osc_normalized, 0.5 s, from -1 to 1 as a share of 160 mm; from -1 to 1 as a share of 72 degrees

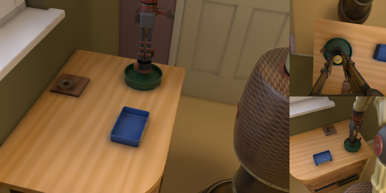R 570 -177 847, 0 1 -100, -20 98 1, 29. Base. Camera 349 854 1479, 15 -76 -63, -97 -25 7

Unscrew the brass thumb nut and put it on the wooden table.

[-0.002, -0.001, 0.008, 0.004, 0.003, 0.802, 0.66, 0.000, 0.000, 0.000]
